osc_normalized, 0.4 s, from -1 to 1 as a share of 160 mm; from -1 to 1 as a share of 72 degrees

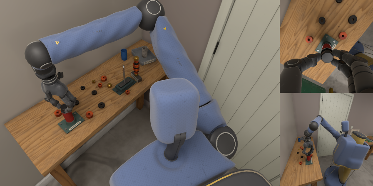R 534 292 146, -1 -1 -100, -59 -81 1, 27, tips 0 -25 175, 15 25 177, -15 24 177. Base. Camera -118 190 881, 60 -28 -75, -41 -91 2

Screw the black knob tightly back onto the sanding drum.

[0.009, -0.014, 0.000, -0.005, 0.003, -0.516, 0.84, 0.000, 0.000, 0.000, 0.000, 0.000, 0.000, 0.000, 0.000, 0.000, 0.000, 0.000, 0.000]
